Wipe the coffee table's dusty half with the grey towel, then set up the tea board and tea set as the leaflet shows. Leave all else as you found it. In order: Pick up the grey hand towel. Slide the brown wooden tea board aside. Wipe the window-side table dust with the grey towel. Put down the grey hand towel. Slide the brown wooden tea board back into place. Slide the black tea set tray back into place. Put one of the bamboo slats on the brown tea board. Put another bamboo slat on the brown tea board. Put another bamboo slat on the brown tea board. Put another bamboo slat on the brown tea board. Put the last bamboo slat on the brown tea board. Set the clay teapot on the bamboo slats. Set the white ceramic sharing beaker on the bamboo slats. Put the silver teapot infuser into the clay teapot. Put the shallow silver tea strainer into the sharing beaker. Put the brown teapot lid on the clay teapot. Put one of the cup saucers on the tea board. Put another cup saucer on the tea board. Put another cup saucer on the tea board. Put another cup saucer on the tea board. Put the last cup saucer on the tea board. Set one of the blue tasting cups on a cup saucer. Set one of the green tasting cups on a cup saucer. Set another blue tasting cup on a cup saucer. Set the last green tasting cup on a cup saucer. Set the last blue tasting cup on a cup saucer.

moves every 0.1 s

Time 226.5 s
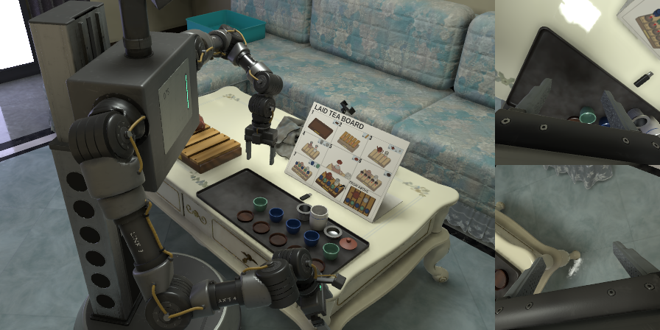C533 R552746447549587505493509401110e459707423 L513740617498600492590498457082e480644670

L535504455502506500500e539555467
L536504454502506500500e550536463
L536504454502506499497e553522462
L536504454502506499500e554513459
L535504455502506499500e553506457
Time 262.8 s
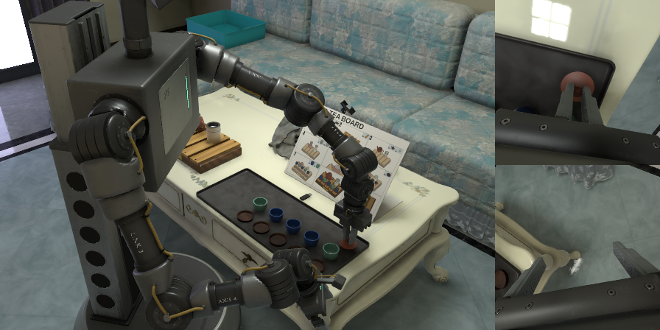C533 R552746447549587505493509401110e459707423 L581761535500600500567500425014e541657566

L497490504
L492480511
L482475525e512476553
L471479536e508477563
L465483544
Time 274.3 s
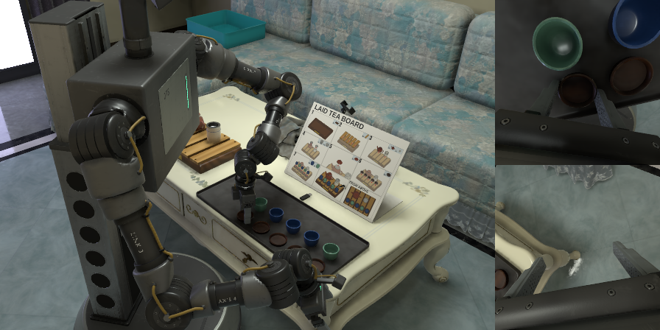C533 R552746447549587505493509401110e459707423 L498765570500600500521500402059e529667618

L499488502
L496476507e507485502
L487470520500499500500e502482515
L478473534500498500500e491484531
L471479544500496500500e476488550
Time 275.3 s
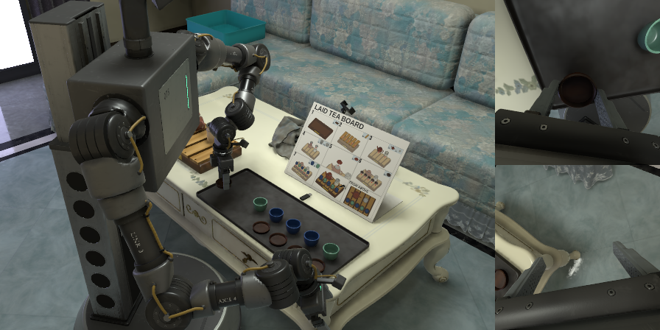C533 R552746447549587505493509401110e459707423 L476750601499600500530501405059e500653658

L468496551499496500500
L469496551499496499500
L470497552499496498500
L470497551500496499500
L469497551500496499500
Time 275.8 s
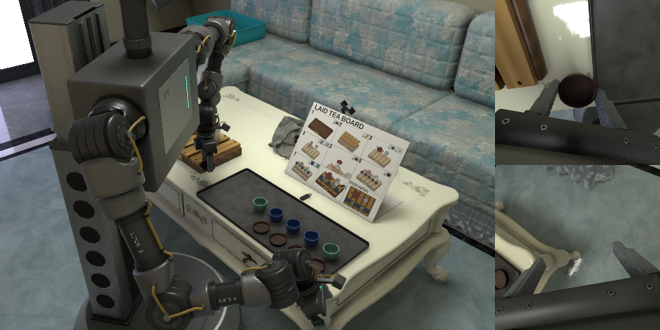C533 R552746447549587505493509401110e459707423 L460749627500600500537500407059e474633673

L468498550500496499500
L466498552500495500500
L467499551500495500500
L467499550500496500500
L467499551501496500500
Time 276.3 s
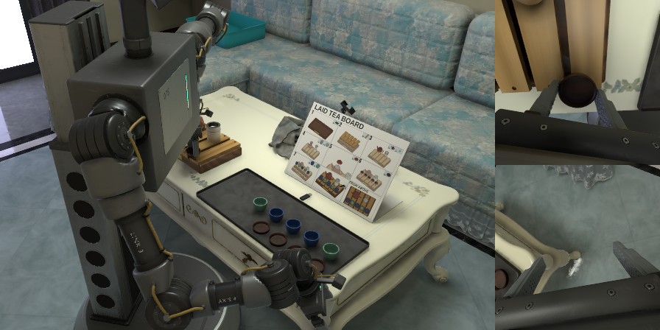C533 R552746447549587505493509401110e459707423 L444748653500600500544500410059e468624675

L467499551501496500500
L467499550500496500500
L468499550500496500500
L468499550500496500500e495522499
L467500551501495500500e488526499
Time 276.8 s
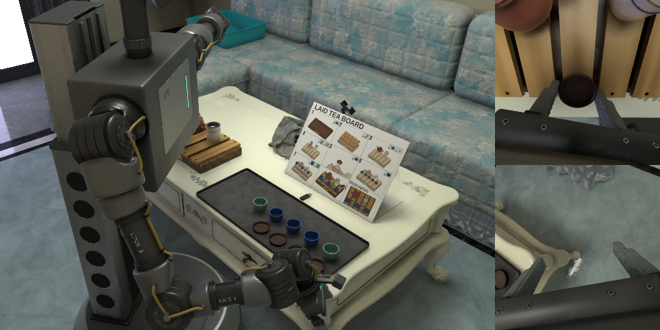C533 R552746447549587505493509401110e459707423 L428748677500600499550499413059e468631675

L463500554501495500500e481530498
L464502552501495500500e472533498
L470504545501495500500e468530497
L476506536e469526496
L484509525e474521495
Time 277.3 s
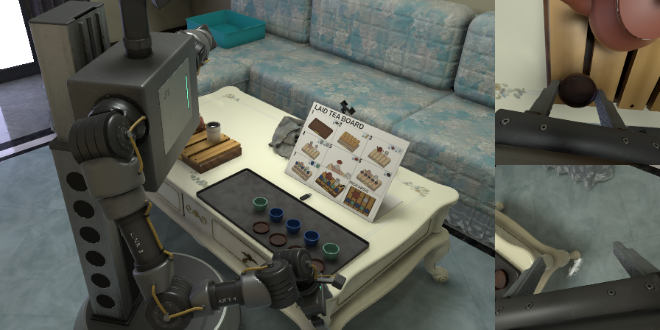C533 R552746447549587505493509401110e459707424 L412749701500600499557500418059e454645673

L493512512
L498513504
hold
L501503500
hold
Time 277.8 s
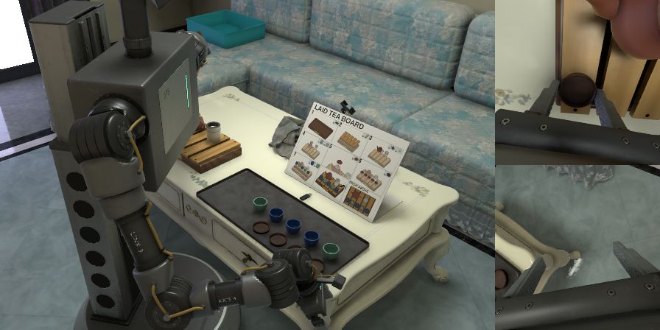C533 R552746447549587505493509401110e459707423 L410753704500600501557501418059e450650672

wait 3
L499500499
hold
hold
L500500500
hold
hold
L500499500500500500510
L500499500500500500508
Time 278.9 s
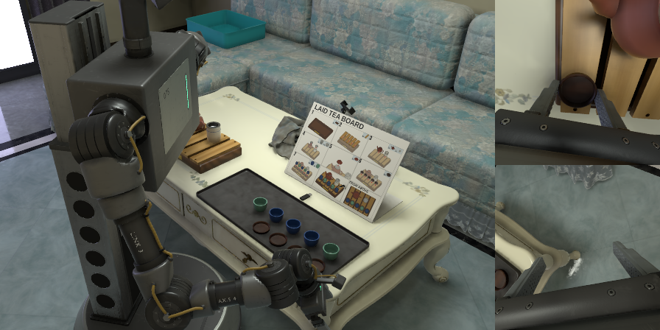C533 R552746447549587505493509401110e459707423 L410753704500600500557500418059e450650672

hold
L500497500
L501488499
L503480496
L513479482499498500500
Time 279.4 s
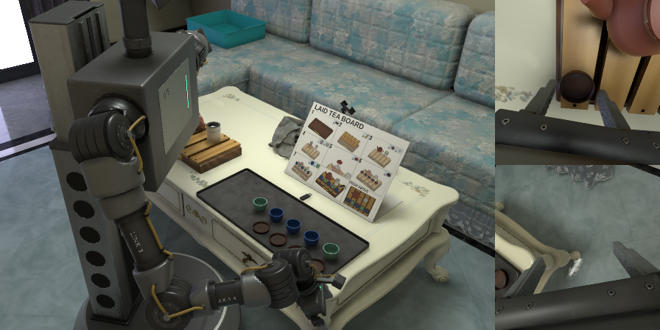C533 R552746447549587505493509401110e459707423 L411749703500600501557501418067e452646673

L523485466499495500500
L530493455498493501500
L532498451498492501500
L533501450497492501500
L533503450497493501500
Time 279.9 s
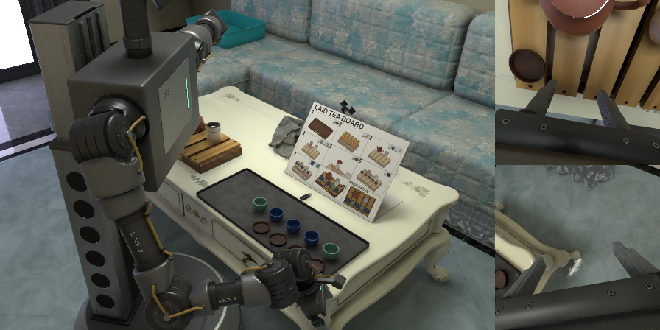C533 R552746447549587505493509401110e459707423 L424745683499600499566500425067e466631675

L533503451497493502500
L534503450498493502500
L533503451498493501500
L532503451498493501500
L532503453498492501500
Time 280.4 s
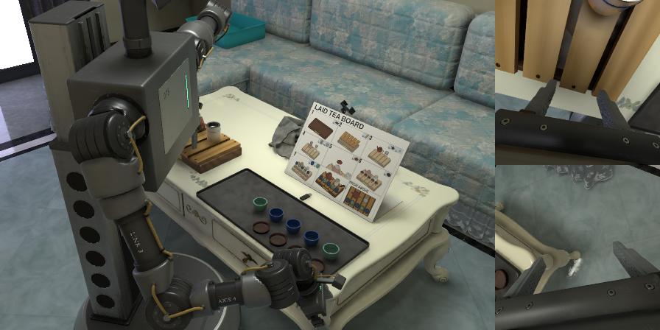C533 R552746447549587505493509401110e459707423 L441747658497600495574499433067e471623674

L533503452498492501500
L533503452498493501500
L532503451498493501503
L533503451498493501500
L533503451498493501500
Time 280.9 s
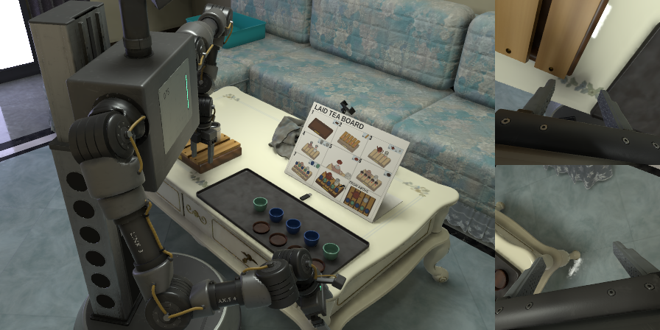C533 R552746447549587505493509401110e459707423 L457748634496600492583498444070e472626674

L533502452498493501500
L532503452498493501500
L532503452498492501500
L532503451498492501500
L532503452498493502500
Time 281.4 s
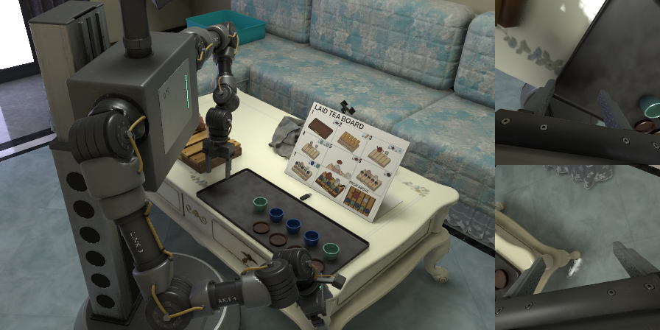C533 R552746447549587505493509401110e459707423 L474750609496599488589498455070e477642671

L532503452498493502500
L533503452499493501500e537545471
L532503452499493501500
L532503452499493501500
L532503452499493502500
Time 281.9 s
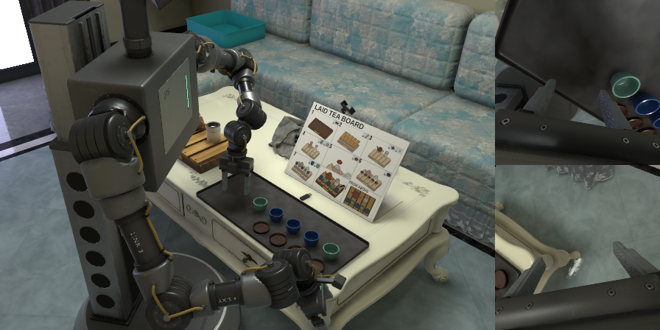C533 R552746447549587505493509401110e459707423 L491751585496599484594498466070e494664656

L532503453499493501500
L532503452499492501500
L531503454499493501500
L530502456499493501500
L523502465499495501500
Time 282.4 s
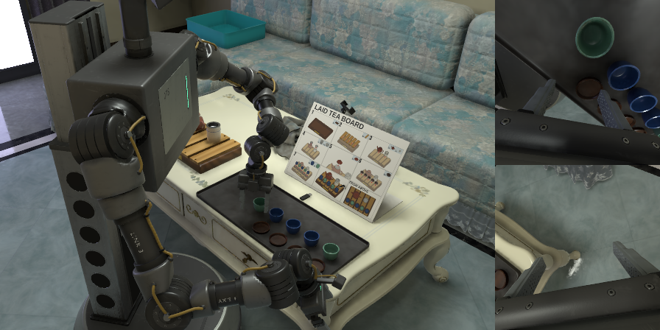C533 R552746447549587505493509401110e459707423 L507753562496598482598500478070e512675635

L517501474499496501500
L508501487499498500500
L503500496
L500500500
hold
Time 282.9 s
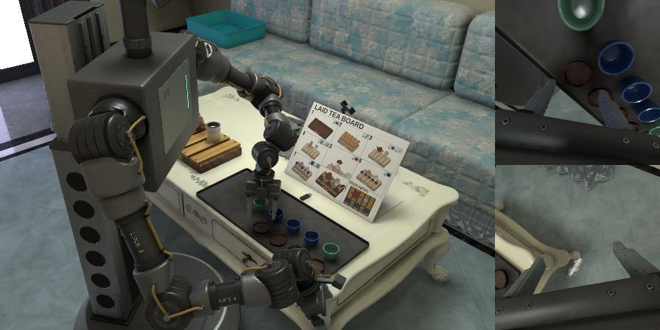C533 R552746447549587505493509401110e459707423 L511753555496598480598500482070e515677629

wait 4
L500500501
hold
hold
hold
L500507500
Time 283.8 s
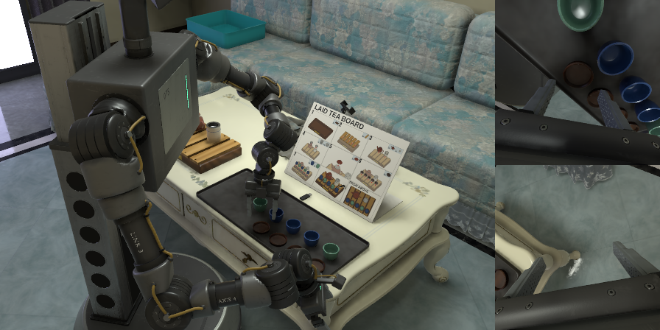C533 R552746447549587505493509401110e459707423 L511753555497598480598500482070e515677629

L499515500
L499521500
L500522500
L500520500
L500516500
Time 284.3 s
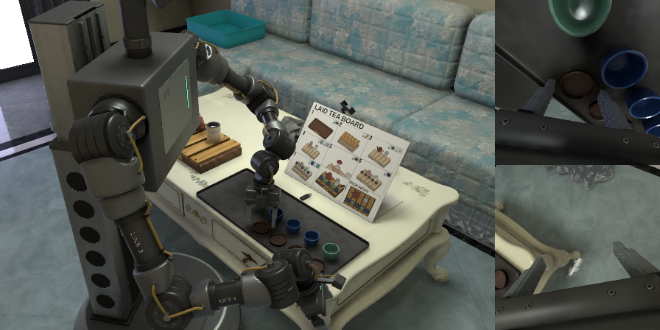C533 R552746447549587505493509401110e459707423 L511763555496598480598500482070e511681629

L500509500
L500503501500500500485
L500501500
hold
hold
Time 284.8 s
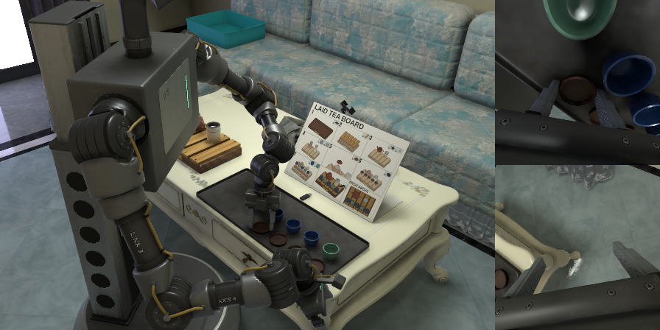C533 R552746447549587505493509401110e459707423 L511765555496598480598500482058e510682629

L500500500
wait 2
L500488500
L498475502
L492465512e510480512
L485464523
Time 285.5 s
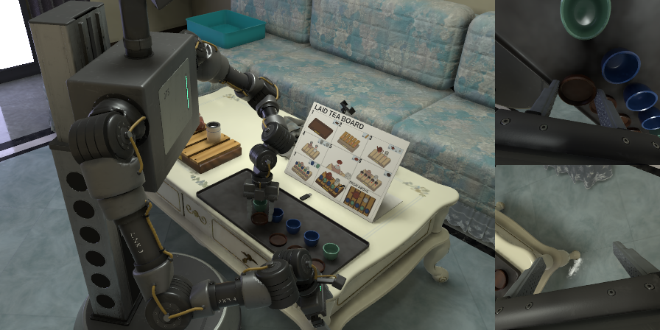C533 R552746447549587505493509401110e459707423 L509755558497598480598499482058e513678631

L477472536500499500500
L471484544
L468493549500498501500
L468497550
L468499549500499500500
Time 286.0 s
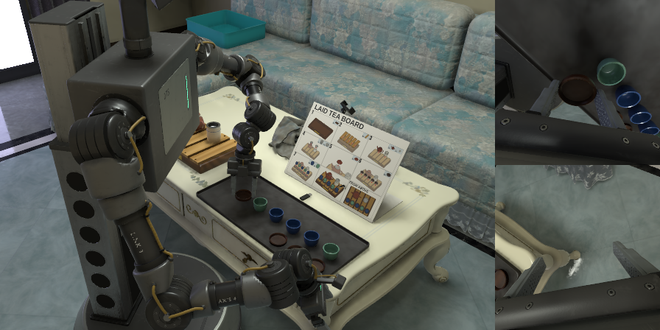C533 R552746447549587505493509401110e459707424 L496748578497598481599500484058e499666652

L468499548500499500500
L468499549500498500500
L468499549
L468499550499499500500
L469498549499499500500
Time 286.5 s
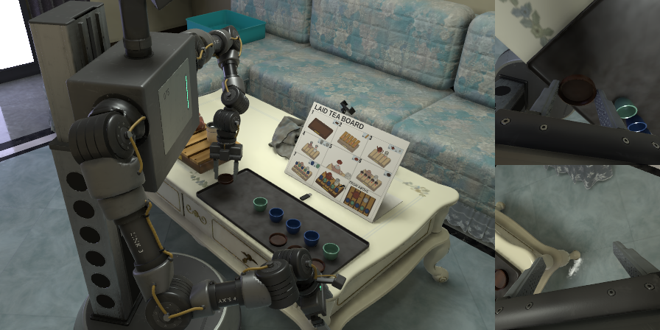C533 R552746447549587505493509401110e459707424 L478748605497598480599500486058e479644670

L469498549500498499500
L468498550
L469499549500499500500
L469499549500499500500
L469499548500498500500
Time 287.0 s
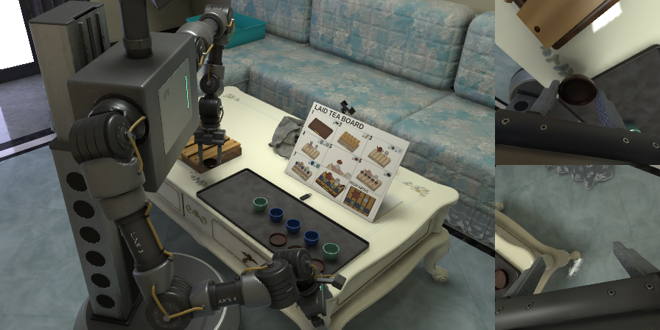C533 R552746447549587505493509401110e459707424 L462747630497598481599500489058e473625674

L468499549
L468499550500498500500
L468499550
L468499549
L468499548500499500500
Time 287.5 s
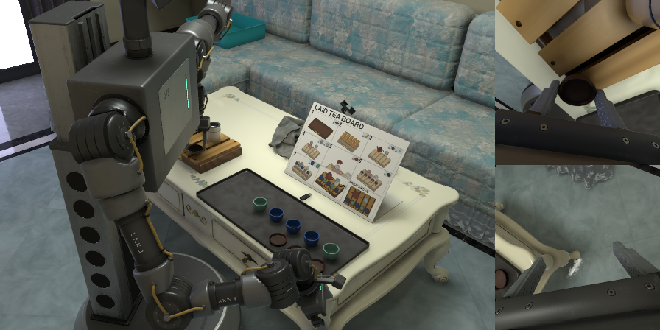C533 R552746447549587505493509401110e459707424 L446747655498598480600500491058e472621674

L468499549
L468499549501498500500
L468499549
L468501549501498500500
L469503548
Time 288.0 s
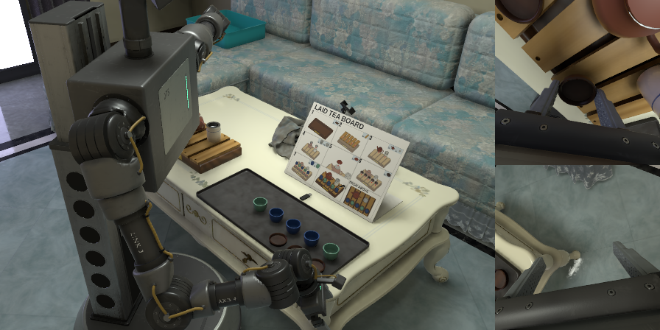C533 R552746447549587505493509401110e459707424 L430747680498598480600500494058e468629675

L472506543500498500500
L479509532
L486513521
L494514510501500499500
L498513503
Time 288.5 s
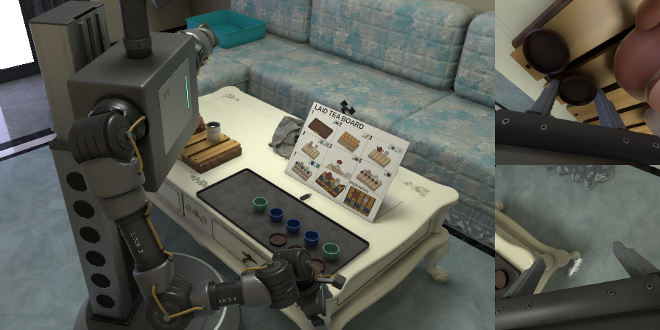C533 R552746447549587505493509401110e459707424 L422752692499598480600500495058e458643674

L500508500
hold
hold
L500500500500500500510
L500500500500500500508
L500499500
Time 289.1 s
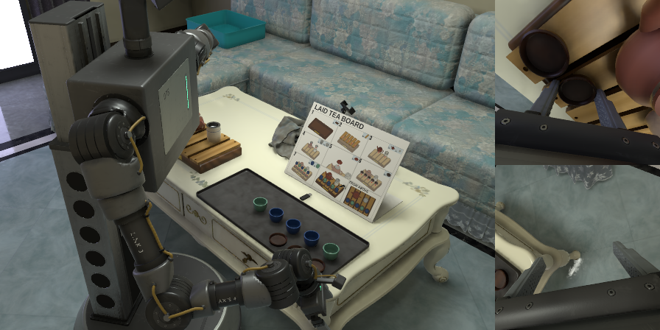C533 R552746447549587505493509401110e459707424 L422753692499598480600500495065e457644673

L500497500
L501488499
L503480495
L513479481
L524485465500501500500
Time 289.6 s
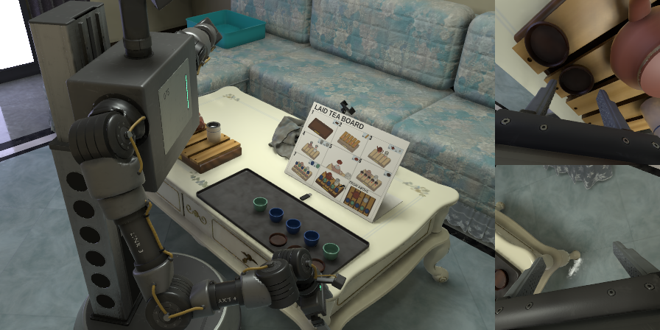C533 R552746447549587505493509401110e459707424 L424747689499598481600500495066e462637674

L532493454
L533498450
L533501450499502500500
L533502450
L534503450
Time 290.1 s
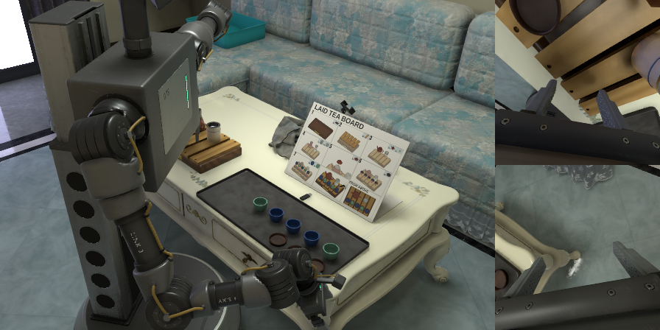C533 R552746447549587505493509401110e459707424 L440746665499598481600499492066e471622674

L533503450500501501500
L533502451
L533502451499502500503
L533503452
L533503451
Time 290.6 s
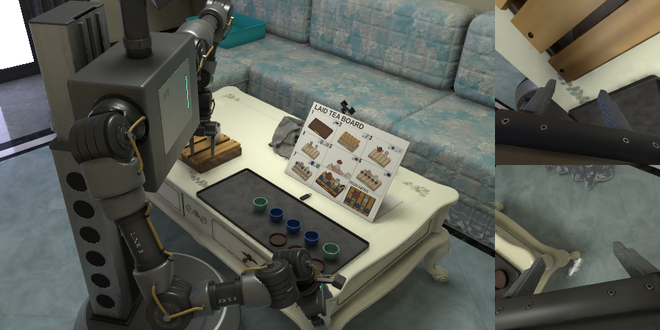C533 R552746447549587505493509401110e459707424 L457747640498598480600500490069e473621674

L532503451500501500500
L533503451
L533503451500501500500
L533503451500501500500
L533503451500502500500
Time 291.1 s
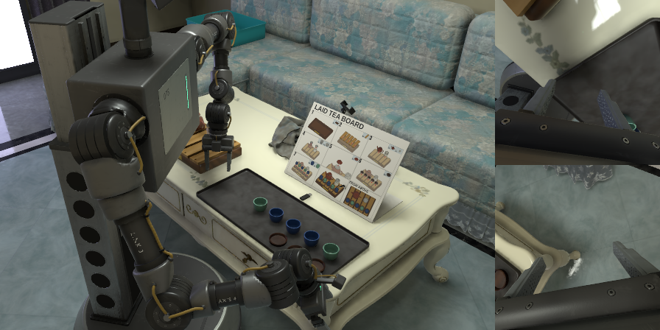C533 R552746447549587505493509401110e459707424 L474749616498598481599500489069e474633673

L533503451e520544487
L533503452e526547481
L534502451500501500500e532548475
L532503451500502501500
L532503452
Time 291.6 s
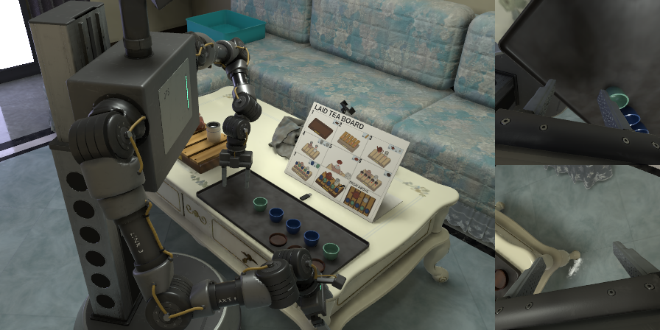C533 R552746447549587505493509401110e459707424 L491750591498598480599500486069e488656663

L532503451
L533503451501501500500
L533503451
L533503451500502500503
L532503451e537515451
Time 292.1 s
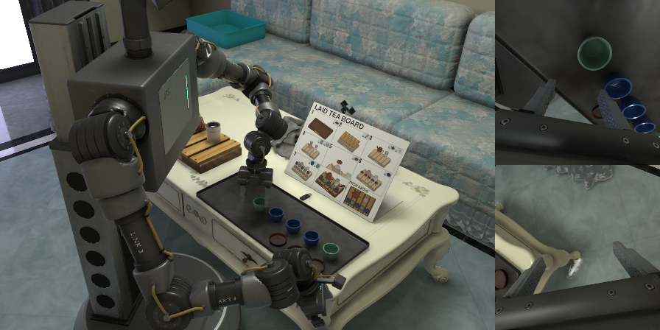C533 R552746447549587505493509401110e459707424 L506752569497598481599500485069e508673640

L532503451500501500500e540505450
L531502453500501500500e537501451
L530502456e529502454
L524502465500501500500e522499463
L517501475e518494473
